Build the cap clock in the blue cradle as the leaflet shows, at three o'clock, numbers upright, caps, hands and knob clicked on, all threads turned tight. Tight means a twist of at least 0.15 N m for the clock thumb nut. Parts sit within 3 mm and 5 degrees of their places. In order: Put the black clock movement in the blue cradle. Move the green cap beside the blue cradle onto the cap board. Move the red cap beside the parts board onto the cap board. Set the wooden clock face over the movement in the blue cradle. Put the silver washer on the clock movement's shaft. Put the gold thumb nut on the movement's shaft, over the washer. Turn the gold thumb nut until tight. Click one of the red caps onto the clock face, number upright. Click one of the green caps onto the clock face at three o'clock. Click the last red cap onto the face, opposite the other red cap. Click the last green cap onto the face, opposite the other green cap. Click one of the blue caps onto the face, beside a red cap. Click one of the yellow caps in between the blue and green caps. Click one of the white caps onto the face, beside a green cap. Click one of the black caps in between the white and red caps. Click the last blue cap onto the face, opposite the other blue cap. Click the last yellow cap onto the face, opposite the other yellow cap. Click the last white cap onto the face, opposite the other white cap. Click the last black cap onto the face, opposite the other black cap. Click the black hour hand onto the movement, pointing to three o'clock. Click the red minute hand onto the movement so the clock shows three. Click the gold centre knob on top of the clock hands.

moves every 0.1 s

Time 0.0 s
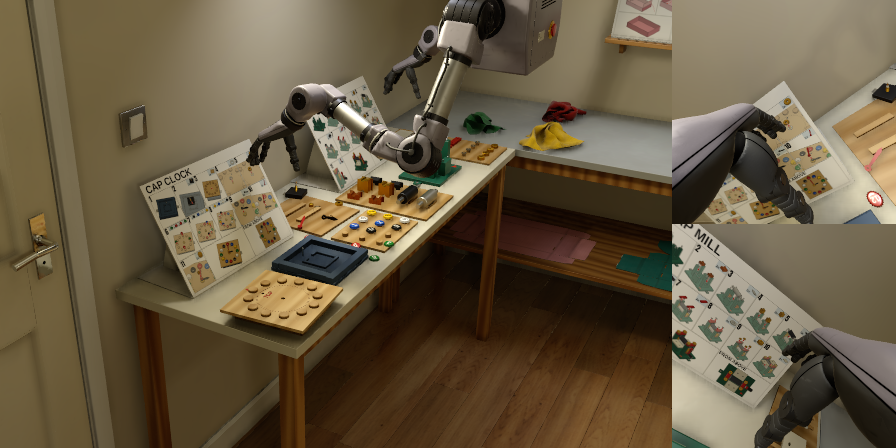C525 R558700939500600500413500549096t515488623i526605624m505606625r484606622l460602603e622583933 L463700771500600500587500451096t515512623i526395624m505394625r484394622l460398603e552676722

hold
L510499510
L526499526
L538500539
L541502542
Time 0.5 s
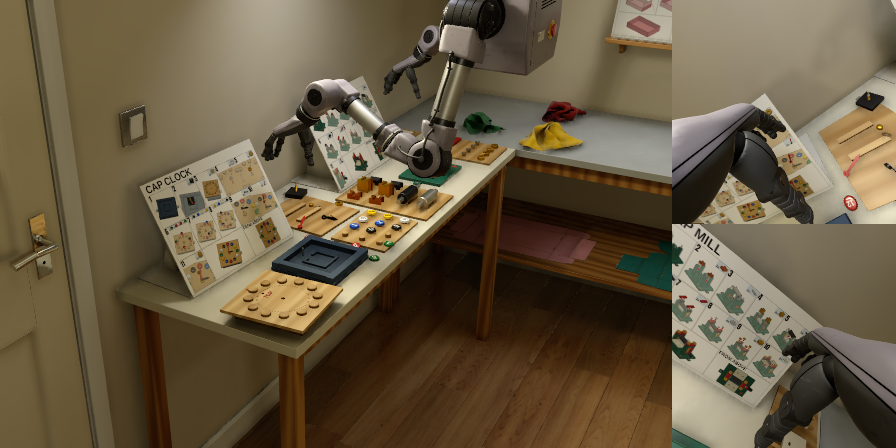C525 R558700939500600500413500549096t515488623i526605624m505606625r484606622l460602603e622583933 L473699780500600500587501451096t515512623i526395624m505394625r484394622l460398603e560682734

L539505540
L537510537
L528510527
L514506513
hold
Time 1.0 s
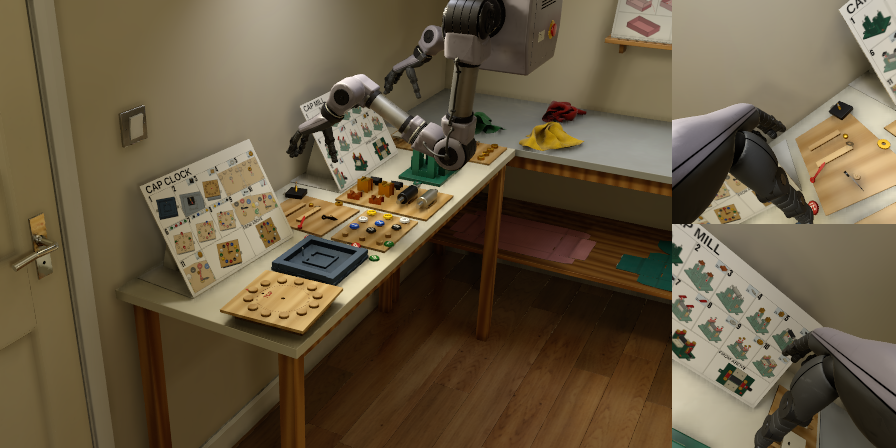C525 R558700939500600500413500549096t515488623i526605624m505606625r484606622l460602603e622583933 L488703796500600500587500451096t515512623i526395624m505394625r484394622l460398603e579686762

hold
hold
B499502497
B497508489
B495517477
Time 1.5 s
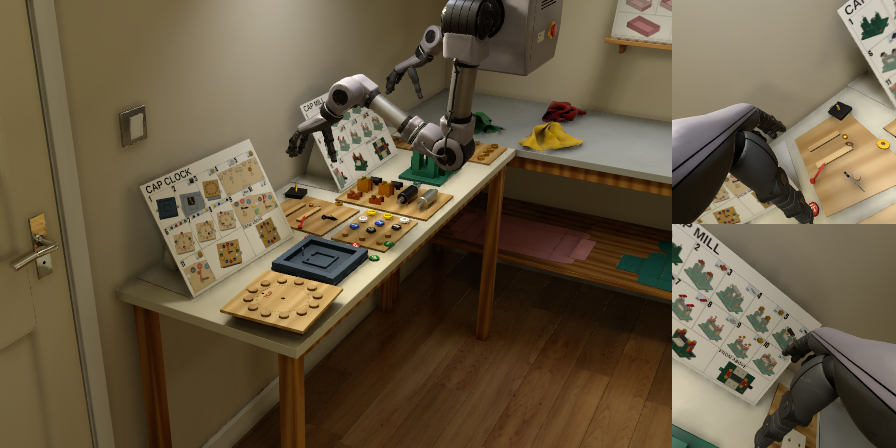C525 R561699938500600500414500551096t515488623i526605624m505606625r484606622l460602603e624583931 L488703797500600500586500449096t515512623i526395624m505394625r484394622l460398603e579686761

B493527465
B491535454
B489541446
B487548438
B486553430
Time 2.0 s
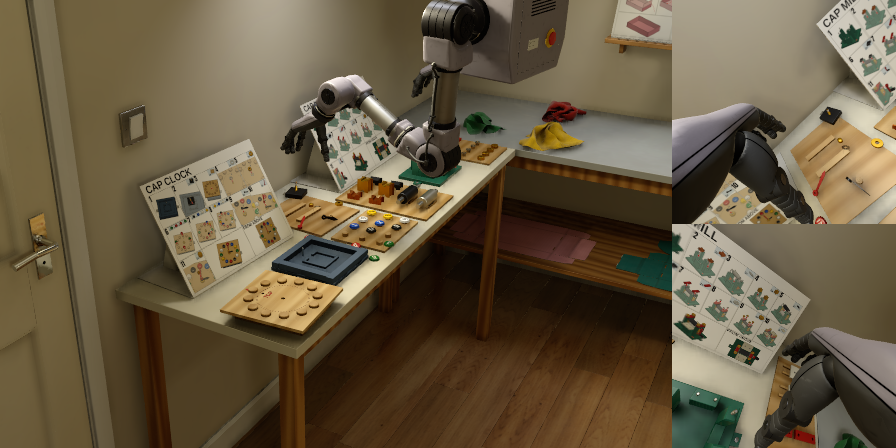C525 R583699925500600500425500566096t515488623i526605624m505606625r484606622l460602603e642583909 L484703800500600500575500433096t515512623i526395624m505394625r484394622l460398603e567686749

B486557425
L500499501 B486559422
B486562420
B486561420
B486559423
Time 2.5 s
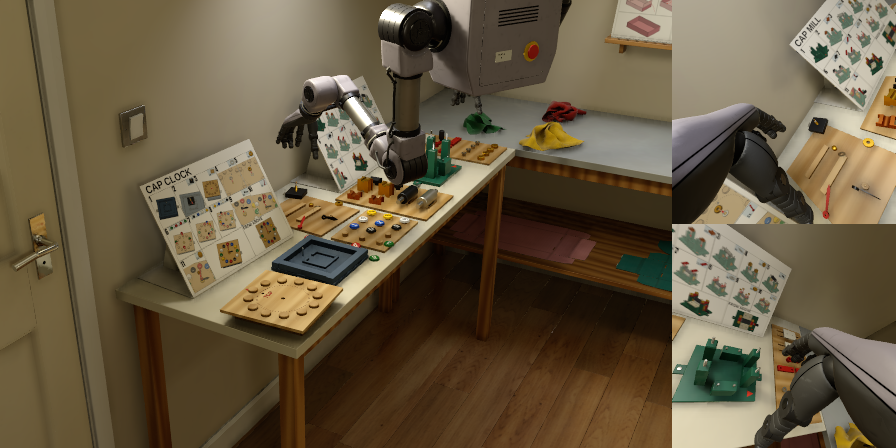C525 R608700902500600500445500584096t515488623i526605624m505606625r484606622l460602603e662583866 L480703807500600500555500416096t515512623i526395624m505394625r484394622l460398603e545686735

B487555427
B487552431
B488546439
B489541446
B491533456
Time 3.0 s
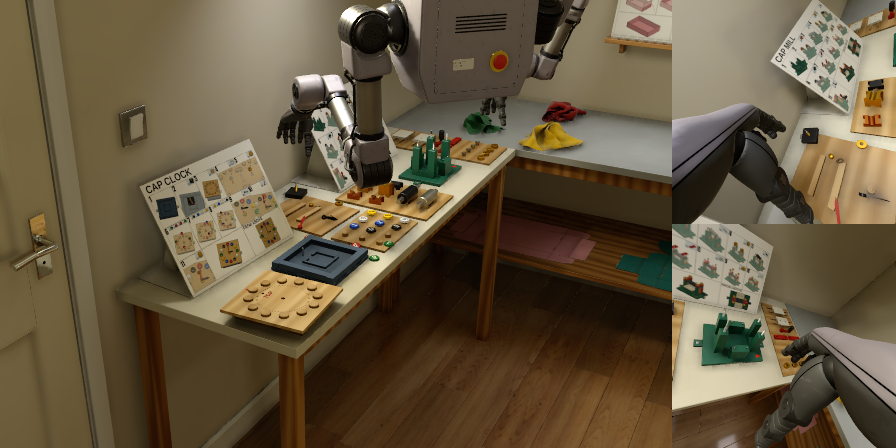C525 R625700875500600500467500594096t515488623i526605624m505606625r484606622l460602603e669583827 L478703814500600500533500406096t515512623i526395624m505394625r484394622l460398603e524686728

B493525466
B495517477
B498508489
hold
hold
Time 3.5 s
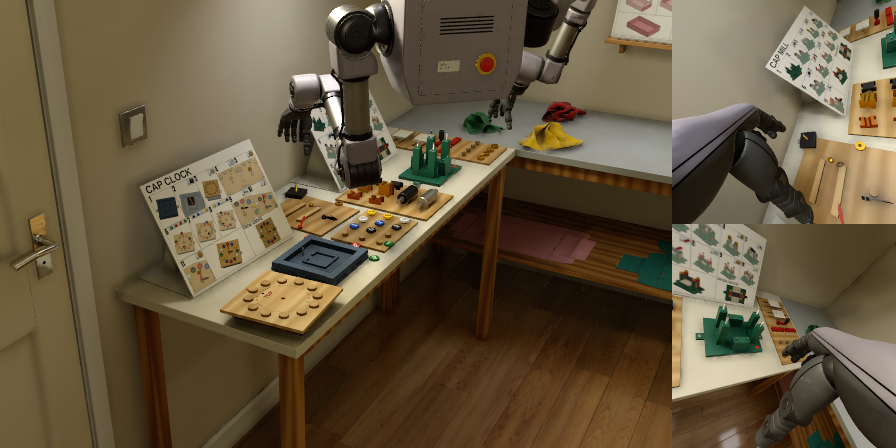C525 R629700866500600500474500597096t515488623i526605624m505606625r484606622l460602603e669583815 L478703816500600500526500403096t515512623i526395624m505394625r484394622l460398603e517686727

hold
hold
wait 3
Lr501513501l501503502
Lr503539494l505524506
Lr505561468l511555493
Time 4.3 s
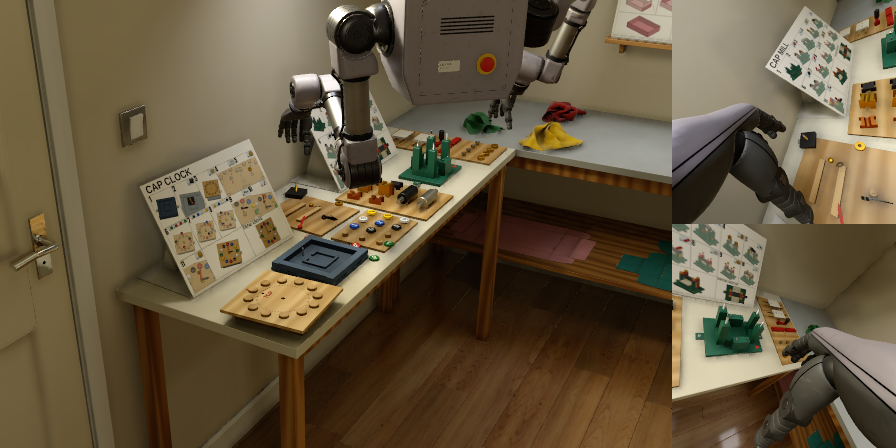C525 R629700866500600500474500597096t515488623i526605624m505606625r484606622l460602603e669583816 L478703816500600500526500403096t515512623i526395624m505394625r485410622l462405607e517686727

Lr504551451l512560464
Lr501525453l507537452
Ll501509465
Ll500500488
Lt500499500i500501500m500501500r500500497l500499496
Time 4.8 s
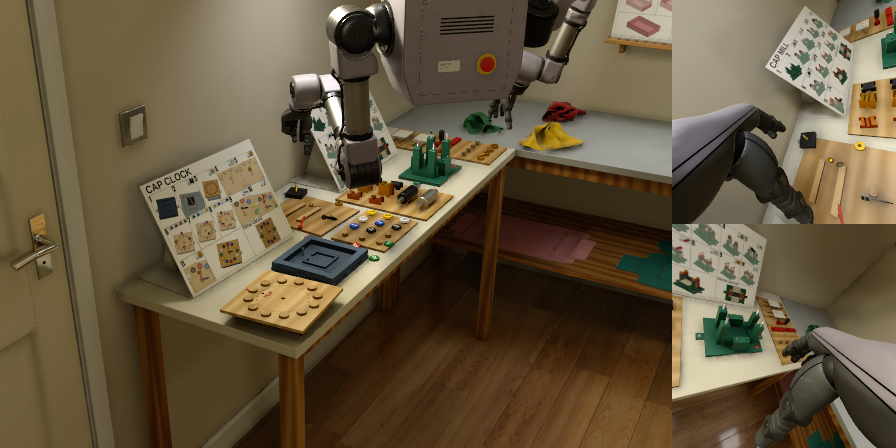C525 R629700866500600500474500597096t515488623i526605624m505606625r484606622l460602603e669583816 L478703816500600500526500403096t515512623i526395624m505394625r489460568l473463562e517686727

L499513507500503501500t500496501i500504501m500504500
L497531517499508502500t500494502i500503501
L496541527498513503500t500497501i500502501m500501500
L495539533499516504500t500494500i500505500m500502500
L494536536499517505500t500492500i499508500m500505500
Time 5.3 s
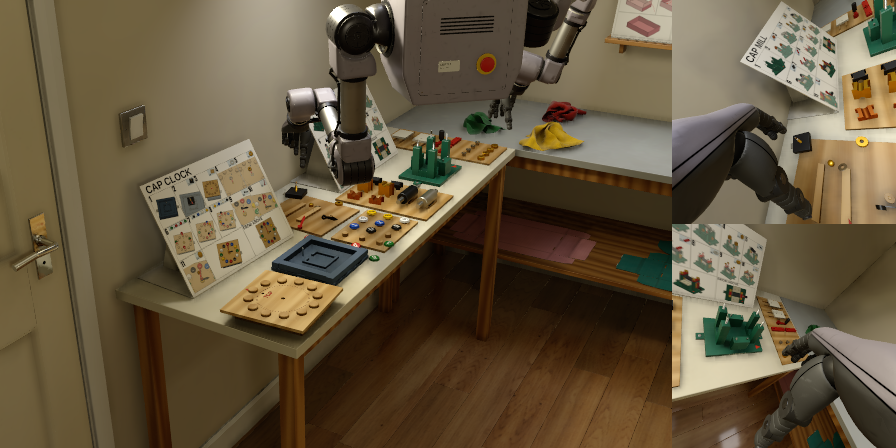C525 R629700866500600500474500597096t515488623i526605624m505606625r484606622l460602603e669583816 L476717826496600498509499400093t515506625i525399626m505397625r489460566l473462560e512685732

L494535537500518506500t500490500i499510500m500509500
L494535539500518506500t500496500i500503500m500511500
L495534538500518505500t500496500i500504500m500505500
L495536535500517505500m500505500
L495539532501515505500t500491500i500503500r500499499l500500499
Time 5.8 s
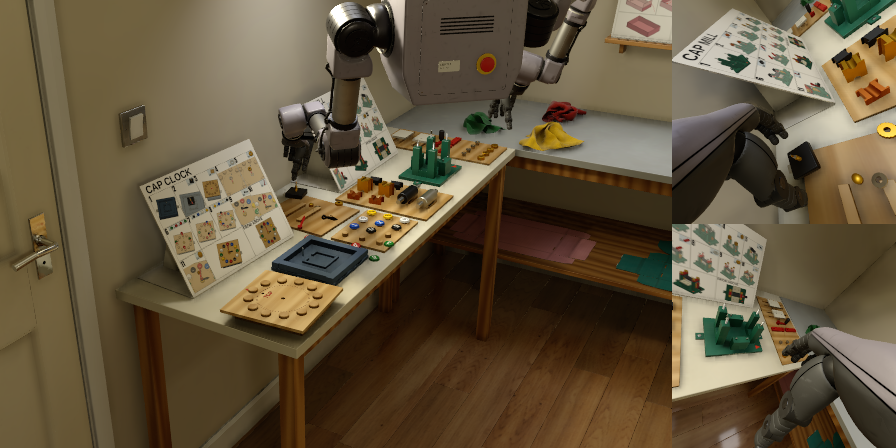C525 R629700866500600500474500597096t515488623i526605624m505606625r484606622l460602603e669583816 L473736846486599500477496403073t515497625i524409626m505408625r489460566l473462560e504680750

L497531521501510503500t499500500i500499500m500501500r500500499
L499517509t500501500i500501500m500501500r500500501l500501500
L499506501r500500501l500500501
L500502499
hold
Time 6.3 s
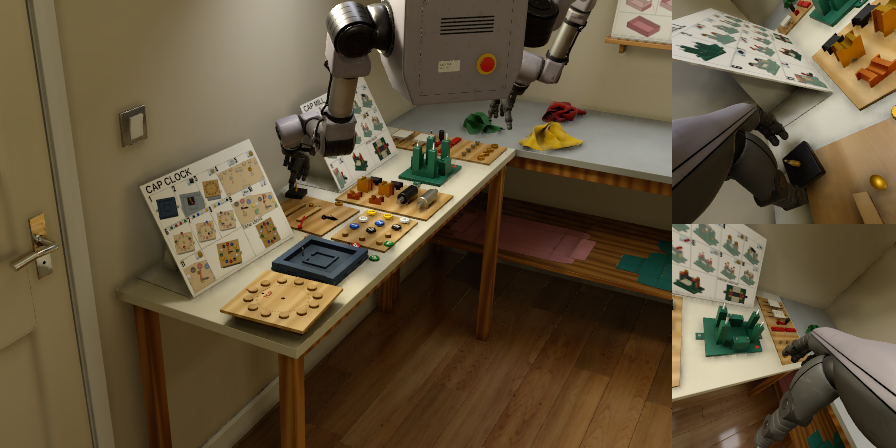C525 R629700866500600500474500597096t515488623i526605624m505606625r484606622l460602603e669583816 L472745851483599501469496405070t515496625i524410626m505410625r489460566l473463560e502677758

hold
L500509499502500500500
L500516497504500500500
L500516497
L500509499
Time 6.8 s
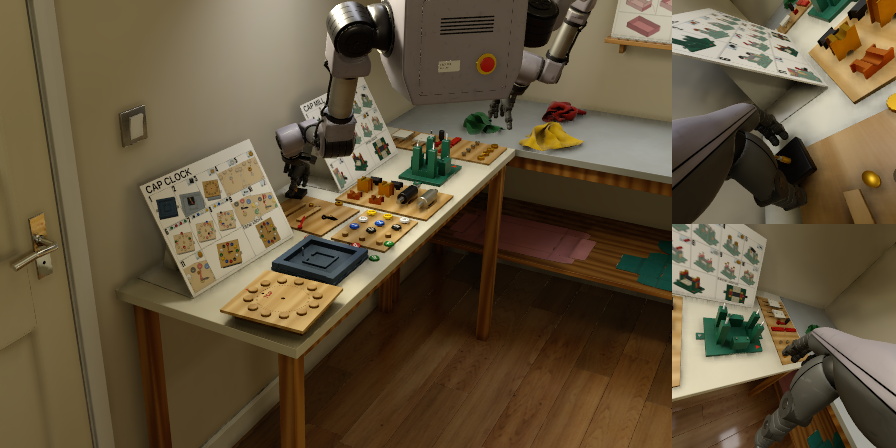C525 R629700866500600500474500597096t515488623i526605624m505606625r484606622l460602603e669583816 L472750851483598505469499405070t515496625i524411626m505411625r489460566l473462560e502677757

L500504502
L500504500t500499500m500502500
L500503499t500496500i500504500m500505500
L500501500t500492500i499507500m500508500
Lt500490500i499510500m500510500
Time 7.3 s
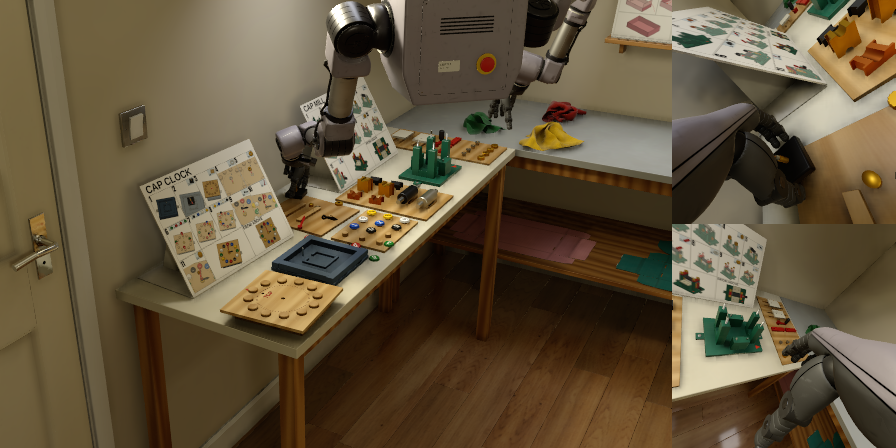C525 R629700866500600500474500597096t515488623i526605624m505606625r484606622l460602603e669583816 L472752851483598505469500405059t515490625i524416626m505417625r489460566l473462560e501677757

Lt500489500i499511500m500511500
Lt500490500i499511500m500512500
Lt500498500i500501500m500501500
Lt501490499i500502499m500502499r500500498l500500498
Lt501483498i500504499m500504498r500500497
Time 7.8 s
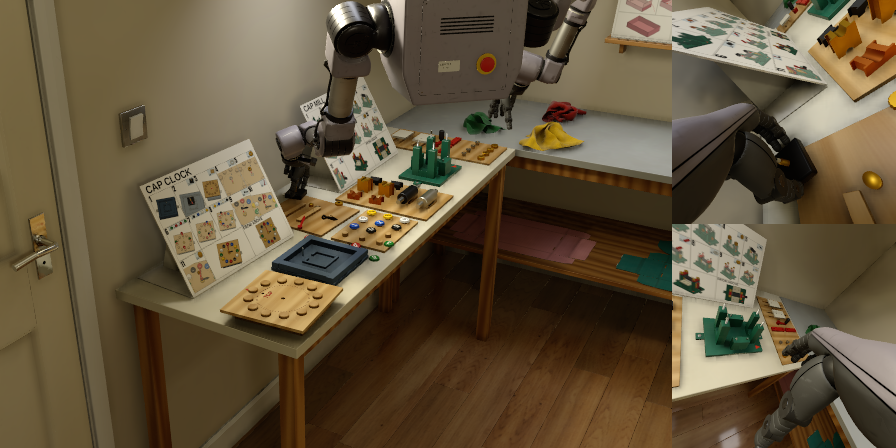C525 R629700866500600500474500597096t515488623i526605624m505606625r484606622l460602603e669583816 L472751851483598505469500405051t515487625i523420626m505421626r489460565l473462559e501677757

Lt501482498i500507499m500507498l500500497
Lt501481497i499510499m500510498r500500497
Li499511499r500500497l500500498
Ll500500498
Lt502482497r500500497l500500498
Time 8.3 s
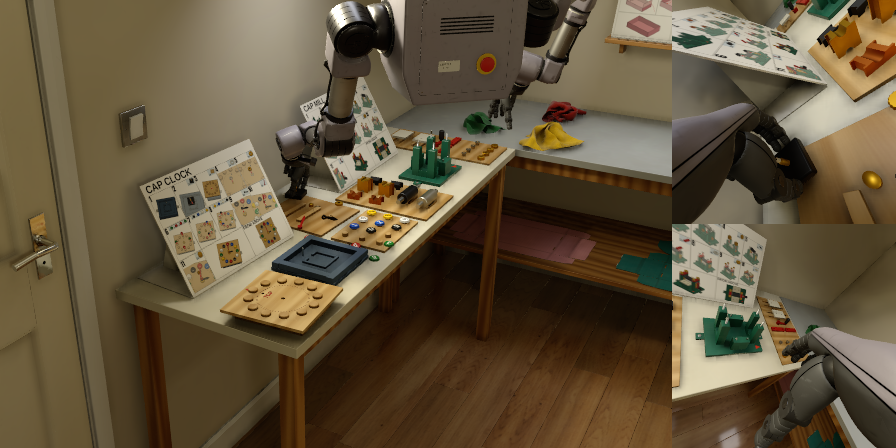C525 R629700866500600500474500597096t515488623i526605624m505606625r484606622l460602603e669583816 L472751851483598505469499405049t515486625i523421626m505422625r489460561l473462556e501677757

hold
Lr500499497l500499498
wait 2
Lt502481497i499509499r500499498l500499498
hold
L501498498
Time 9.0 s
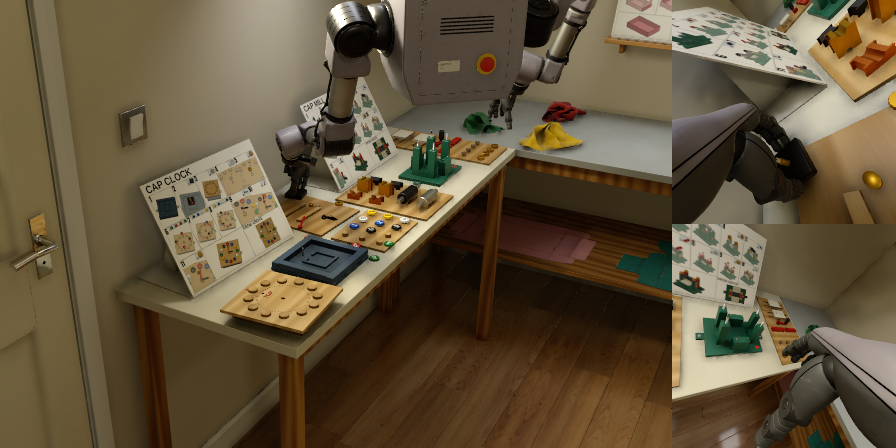C525 R629700866500600500474500597096t515488623i526605624m505606625r484606622l460602603e669583816 L472751851483598505469500405049t515486624i523421626m505423625r488458556l472461552e501677757

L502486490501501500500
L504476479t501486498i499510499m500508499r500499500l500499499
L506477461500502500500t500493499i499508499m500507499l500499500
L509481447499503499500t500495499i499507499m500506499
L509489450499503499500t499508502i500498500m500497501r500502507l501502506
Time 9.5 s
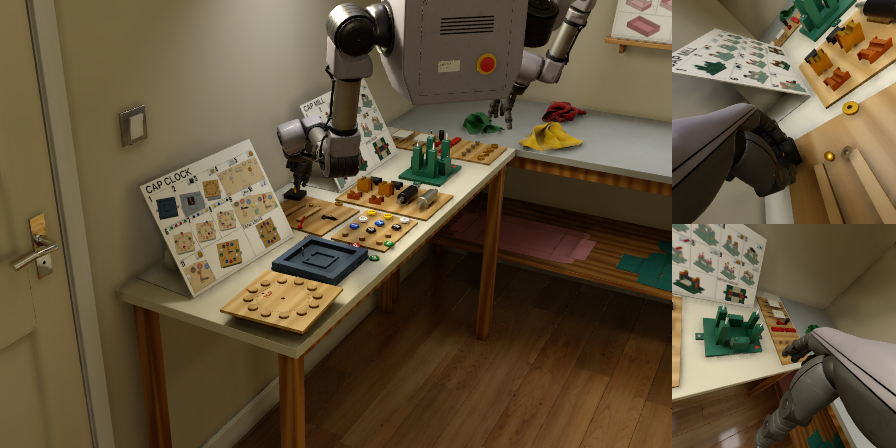C525 R629700866500600500474500597096t515488623i526605624m505606625r484606622l460602603e669583815 L475741833484598506465500406016t516466622i522435624m505435623r488457556l472460552e505684739

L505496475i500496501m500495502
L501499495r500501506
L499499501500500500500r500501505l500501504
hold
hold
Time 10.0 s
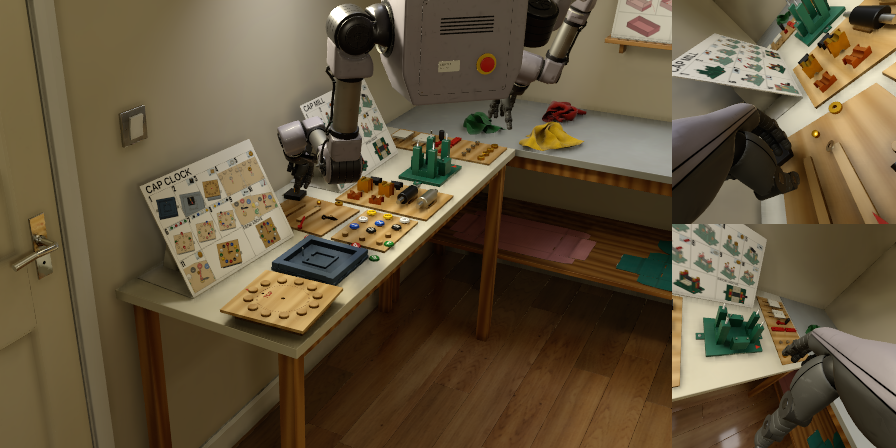C525 R629700866500600500474500597096t515488623i526605624m505606625r484606622l460602603e669583816 L476741829484598506465500406031t515476624i523430625m505430625r489460566l473463559e506685732

hold
L495497521500501500500t500503500i500497500m500497500
L490497542500502500500t500506500i501494500m500494500
L487504551500502500500t500509500i501491500m500491500
L489516542500502500500t500511500i501490500m500490500
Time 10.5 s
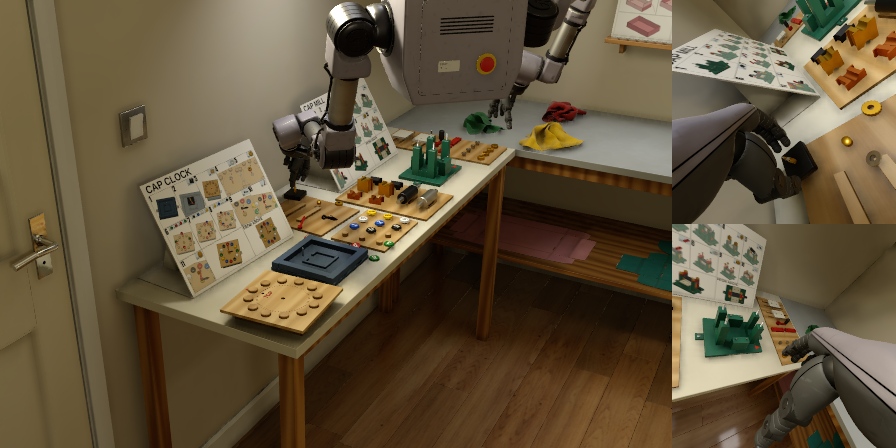C525 R629699866500600500474500597096t515488623i526605624m505606625r484606622l460602603e669583816 L472742845484599506462500407046t515483624i523423625m505423625r489460566l473463560e502681747

L494517523t500511500i501489500m500489500
L498510509t500511500i501489500m500489500
hold
hold
hold
hold
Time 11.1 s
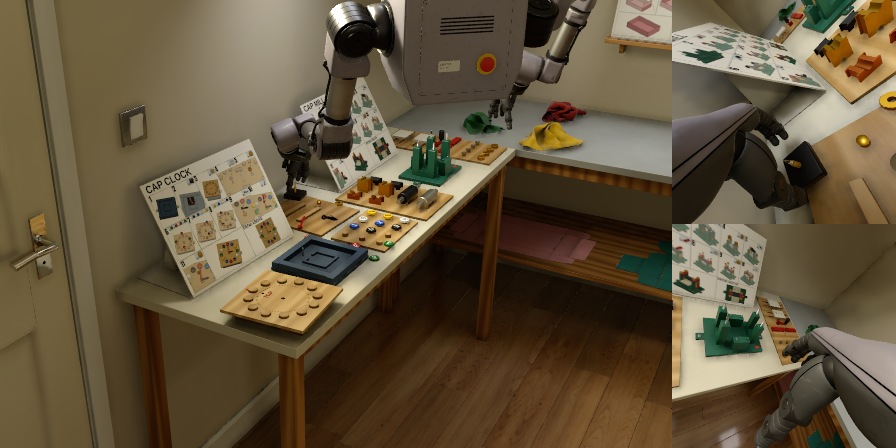C525 R629700866500600500474500597096t515488623i526605624m505606625r484606622l460602603e669583816 L471746850484598507462500408070t515496624i524410625m505410625r489460566l473463560e500678754

L501509498500499500500
L501516497500498500500
L500514498
L500508500
L499505501
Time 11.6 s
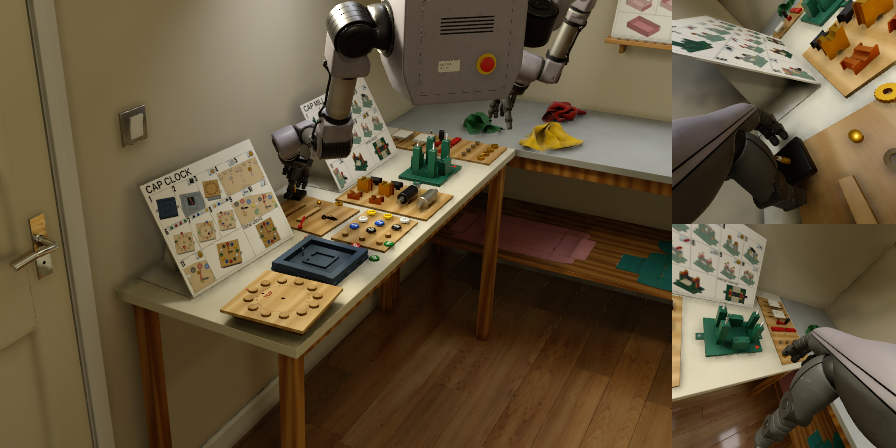C525 R629700866500600500474500597096t515488623i526605624m505606625r484606622l460602603e669583816 L471751849484598506464500407071t515496624i524410625m505410625r489460566l473463560e500678755

L500504500t500496500i500502500m500502500
L500502500t500493500i499506500m500505500
Lt500490500i499509500m500508500
Lt500489500i499510500m500510500
L500500500t500489500i499510500m500511500
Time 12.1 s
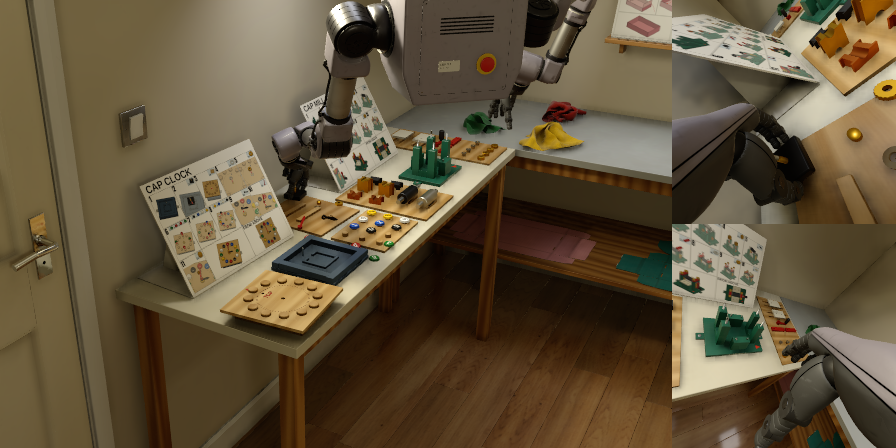C525 R629700866500600500474500597096t515488623i526605624m505606625r484606622l460602603e669583816 L471752849484598506464500407054t515487624i524418625m505418625r489460566l473463560e500678756

Lt500502500i500499500
Lt501495500i500502500m500502499r500500499l500500499
Lt501487498i500504499m500503498r500500497l500500498
Lt501479497i499508499m500505498l500500497
Lt501482497m500507498r500500497
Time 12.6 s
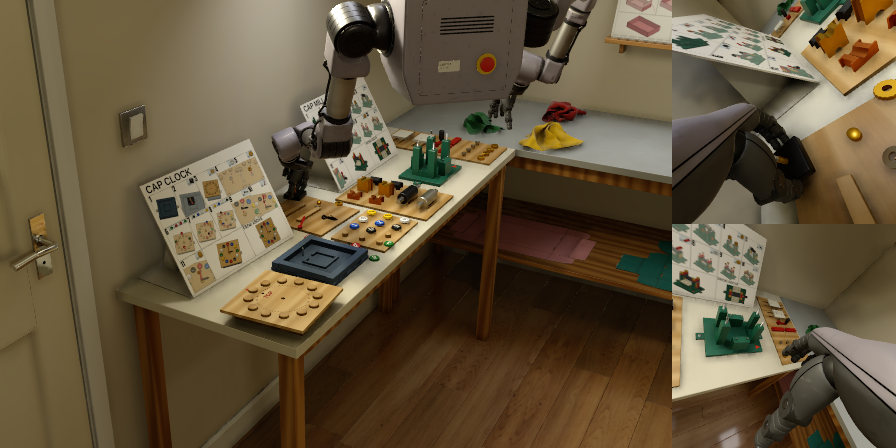C525 R629700866500600500474500597096t515488623i526605624m505606625r484606622l460602603e669583816 L471752849484598506463500407051t515486624i524419625m505419625r489460564l473463558e500678756

Lt501482497i499510499m500510498r500500497l500500498
Lt502483498l500500498
Lr500500497l500500498
Li499510499r500499497l500500498
hold
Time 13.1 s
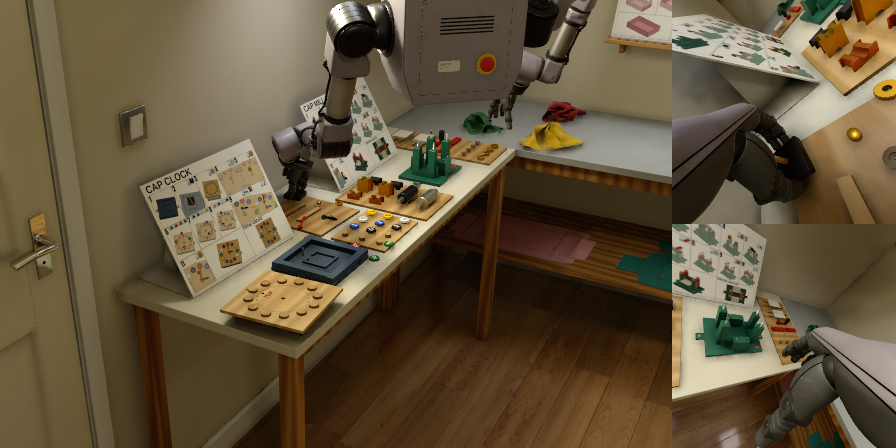C525 R629700866500600500474500597096t515488623i526605624m505606625r484606622l460602603e669583816 L471752849484598506463500407051t515486624i523420625m505420625r489460560l473463555e500678756

Lt502482497r500499498l500499498
hold
Lr500499498l500499498
L500497499
L501484493
L503471483t501482497r500499499l500499499
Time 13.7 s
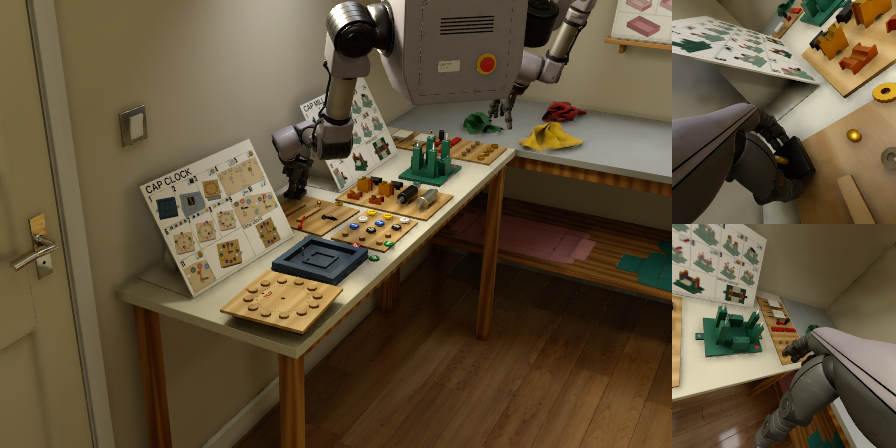C525 R629700866500600500474500597096t515488623i526605624m505606625r484606622l460602603e669583816 L471751848484598506463500407051t515486624i523420625m505420625r488458556l473462552e500679753

L507470464500501500500
L510476449499502500500
L512483439499503500500
L513487438
L513492438500502499500
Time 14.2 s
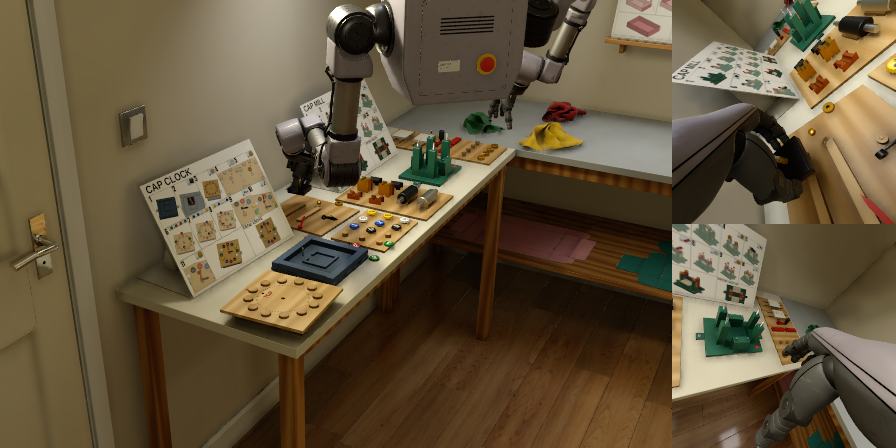C525 R629700866500600500474500597096t515488623i526605624m505606625r484606622l460602603e669583815 L476737822483598507461500408051t515486624i523420625m505420625r488457555l472461551e505686725

L512495436499503499500
L512497437499503499500
L513497436500503500500
L513499437500502500500
L512501436499502499500
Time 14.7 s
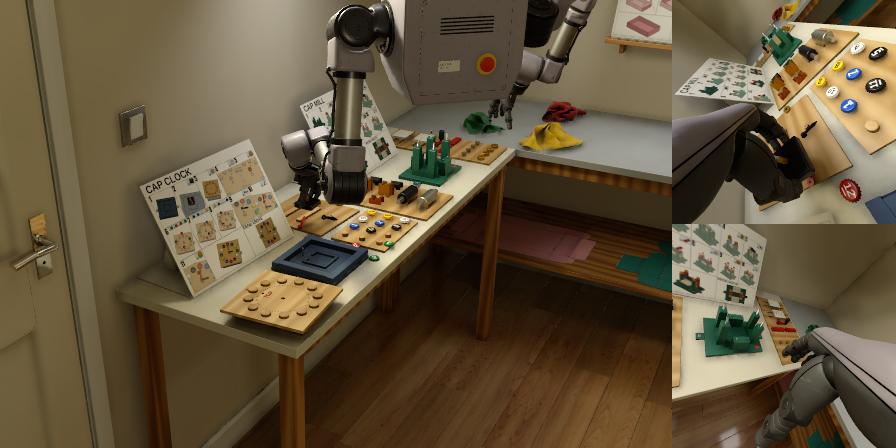C525 R629700866500600500474500597096t515488623i526605624m505606625r484606622l460602603e669583815 L483735789483598508456500410051t515486624i523420625m505420625r488457555l472461551e508681690

L512503436499503499500
L512505437
L513508439500502500500
L513511440500503500500
L512518441
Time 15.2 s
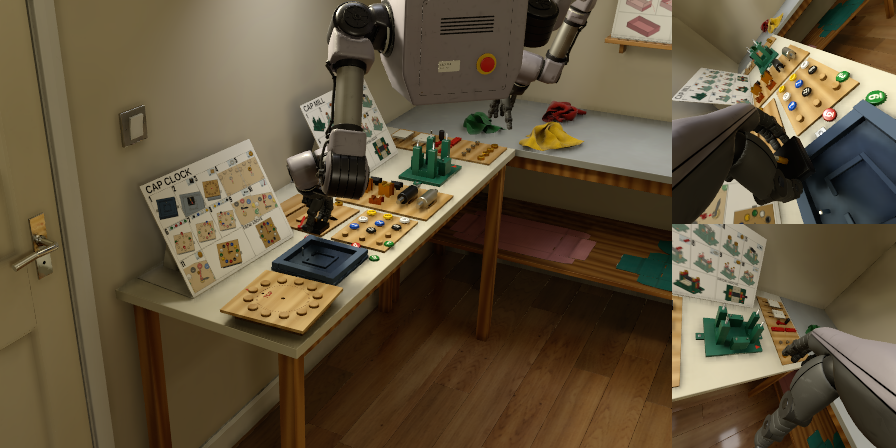C525 R629699866500600500474500597096t515488623i526605624m505606625r484606622l460602603e669583815 L490737759484598508453500412051t515486624i523420625m505420625r488457555l472461551e507663659

L509525449500502500500
L506522470
L502513490
L500507500
L500505501
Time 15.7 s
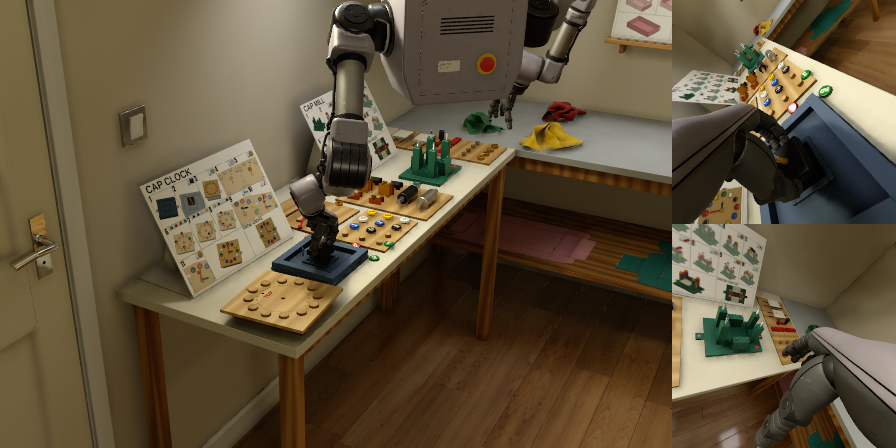C525 R629700866500600500474500597096t515488623i526605624m505606625r484606622l460602603e669583816 L493747741484598509451500413051t515486624i523420625m505420625r488457555l472461551e508656653

L500503500
hold
hold
L500500500
L501502498500500506500
L502503496500500512500
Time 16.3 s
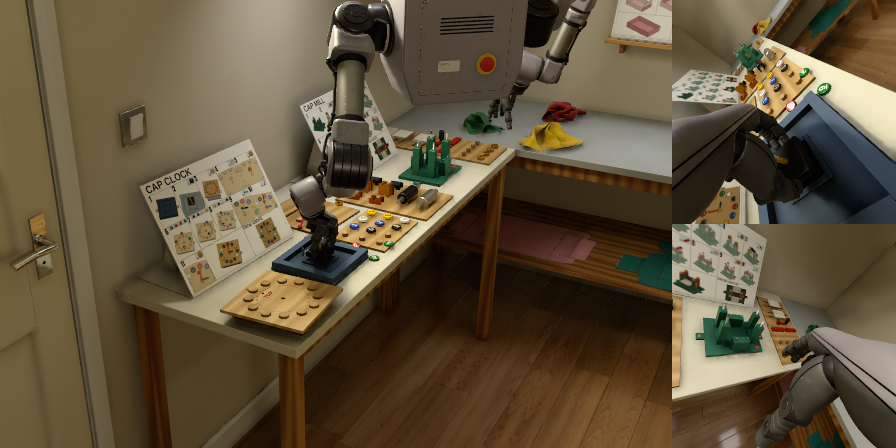C525 R629700866500600500474500597096t515488623i526605624m505606625r484606622l460602603e669583816 L493748741481598509451498413051t515486624i523420625m505420625r488457555l472461551e511656653

L503504496500500510500
L501505499500500505500
L499505500
L501503501
L503501500
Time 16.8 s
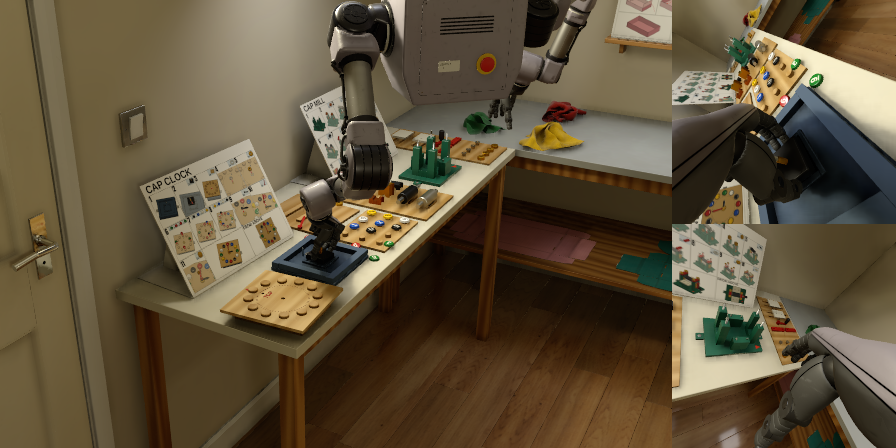C525 R629700866500600500474500597096t515488623i526605624m505606625r484606622l460602603e669583816 L493750740472596509451494413051t514486624i523420625m505420625r488457555l472461551e519657655

L504501500
L502501500500500498500
L500502500500500493500t504481497l500499500
L497502500500500490500
L497502499500500491500m500507499
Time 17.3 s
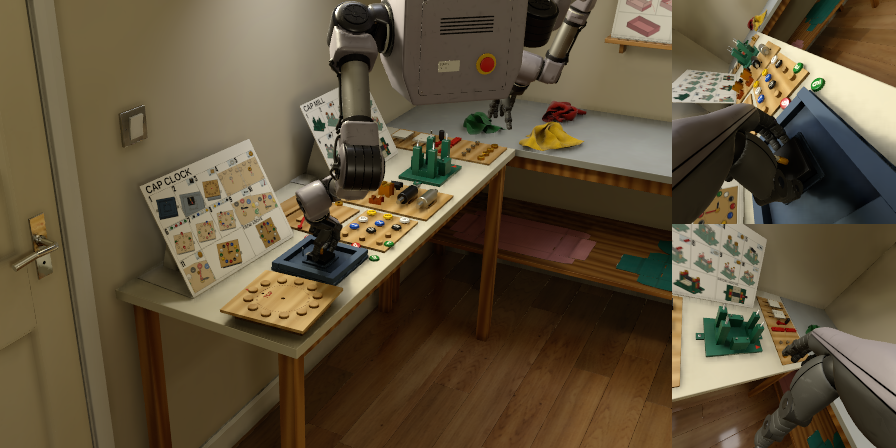C525 R629700866500600500474500597096t515488623i526605624m505606625r484606622l460602603e669583816 L494751741478597509451497413051t515486624i523421625m505420625r488457555l472460551e513657654

L497501499500500494500
L499501500500500497500
L500500500
L500500500
hold
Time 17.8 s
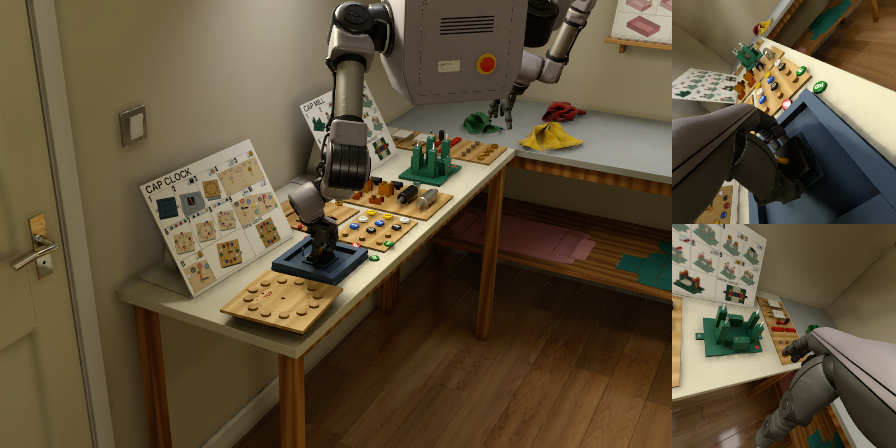C525 R629700866500600500474500597096t515488623i526605624m505606625r484606622l460602603e669583816 L493751740485599509451501413051t515486624i523420625m505420625r488457555l472460551e508657654

Lt501491499i500505499m500504499
Lt499500500i500501500m500501500
Lt500501500i500499500m500499500
hold
Lt501500500i500499500m500499500
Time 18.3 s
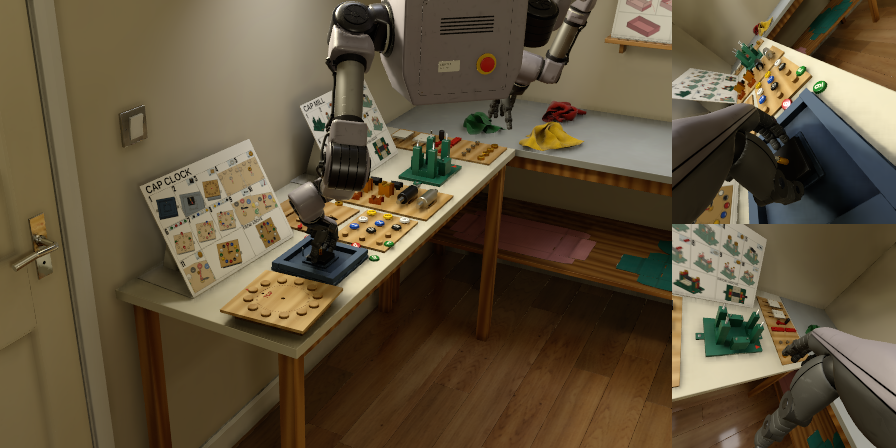C525 R629700866500600500474500597096t515488623i526605624m505606625r484606622l460602603e669583816 L493751740485599509451501413054t515488624i524419625m505419625r488457555l472460551e508657654

Lt500501500i500498500m500498500
Lt500505500i501495500m500495500r500500501
Li501494500m500496500r500502505l500501504
Lt500503500i500497500r500503506l501503505
Lr500502507l501502506
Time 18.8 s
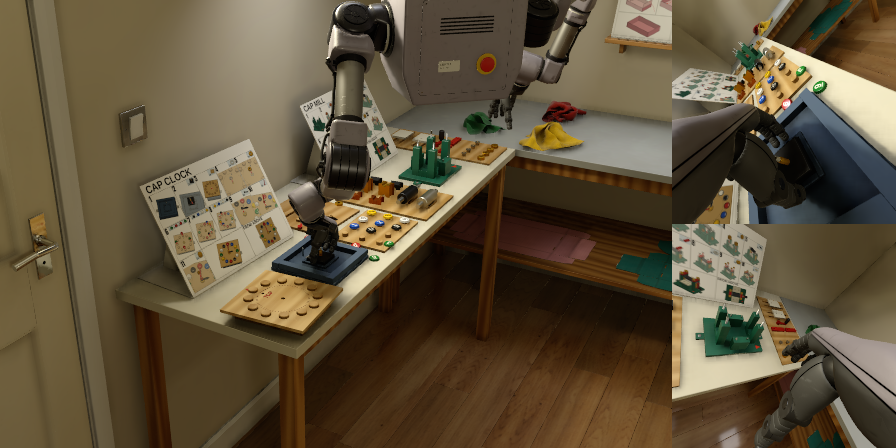C525 R629700866500600500474500597096t515488623i526605624m505606625r484606622l460602603e669583816 L493751740485599509451501413064t515493624i524413625m505414625r489460561l473462555e508657654

Lt500499500i500501500r500501506l500501504
Lr500500504l500500503
Ll500500502
hold
Lr500500501
hold
L500493500
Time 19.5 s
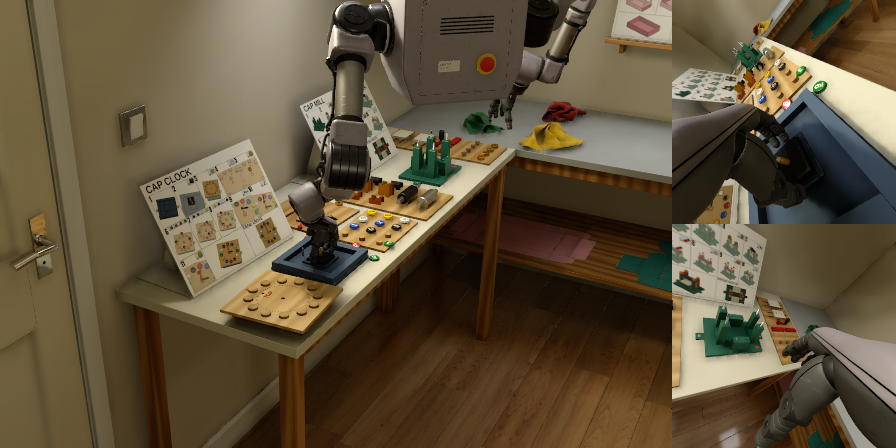C525 R629700866500600500474500597096t515488623i526605624m505606625r484606622l460602603e669583816 L493751740485599509451501413063t515492624i524414625m505414625r489460566l473462559e508657654

L500480501
L499468507499500499500
L499461516498500497500
L498462527497500495500
L497469537496500494500
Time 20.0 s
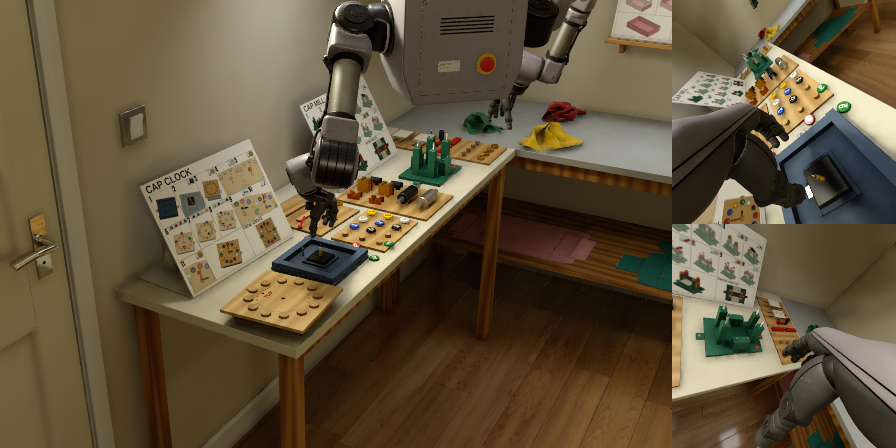C525 R629700866500600500474500597096t515488623i526605624m505606625r484606622l460602603e669583815 L493735747489599506451500413063t515492624i524414625m505414625r489460566l473462559e502654652

L496482545496500493500
L496495548496500492500
L497501537496500494500
L499501518498500497500
L500501503
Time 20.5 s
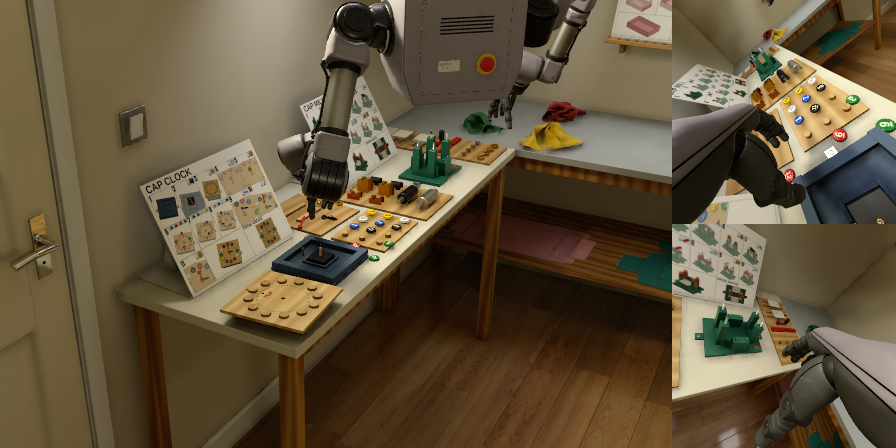C525 R629699866500600500474500597096t515488623i526605624m505606625r484606622l460602603e669583816 L492731766500600500451500413063t515492624i524414625m505414625r489460566l473462559e496669669

hold
hold
B499501502
B496503509
B490506519
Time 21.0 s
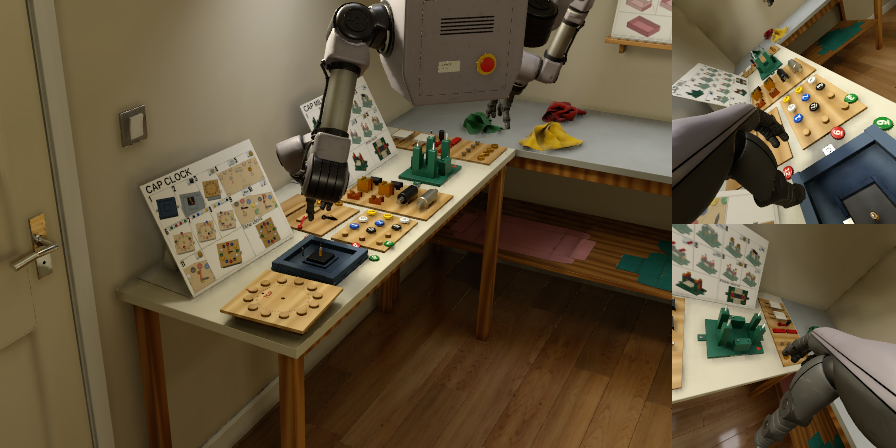C525 R626699866500600500472500596096t515488623i526605624m505606625r484606622l460602603e668583816 L490731763500600500452500412063t515492624i524414625m505414625r489460566l473462559e496669667

B485509529
B480512538
B475514547
B470516555
B467518562
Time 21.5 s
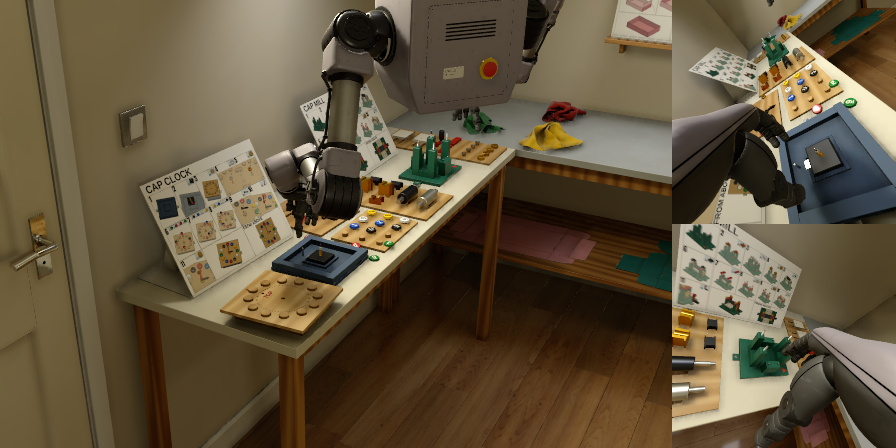C525 R602700861500600500459500591096t515488623i526605624m505606625r484606622l460602603e650583817 L483731739500600500466500406063t515492624i524414625m505414625r489460566l473462559e503669644

B464520568
B461522575
L500500499 B458523579
B457523580
B456523582
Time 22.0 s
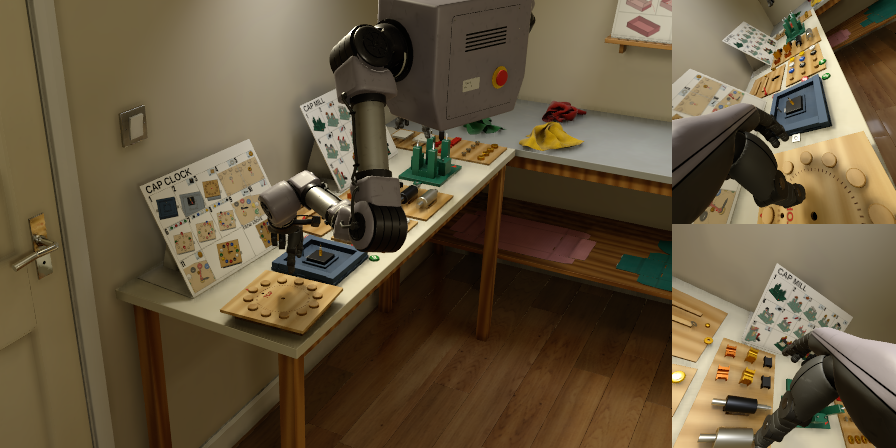C525 R555700839500600500433500574096t515488623i526605624m505606625r484606622l460602603e617583813 L478731687500600500496500400063t515492624i524414625m505414625r489460566l473462559e523669606

B456523582
B457523581
B458522579
B460521575
B463520570
